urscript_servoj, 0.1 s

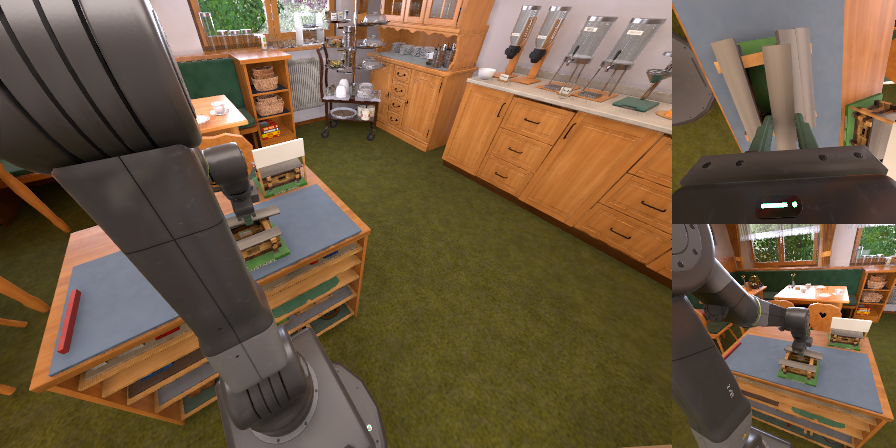R joints 4 15 105 -1 41 -86, 478 -95 932, 32 -3 -95, 94 -11 32, 31. Torso joints 357. Base. Camera -100 -44 1402, 61 -38 -70, -53 -85 0
servoj([0.0627, 0.2611, 1.8309, -0.0213, 0.7188, -1.5063])
rq_move(184)
set_torso([0.357])
set_base([0.000, 0.000, 0.0000])

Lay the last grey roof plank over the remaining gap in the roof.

servoj([0.0313, 0.2707, 1.8684, 0.0121, 0.6589, -1.5902])
rq_move(207)
set_base([0.000, 0.000, -0.0001])
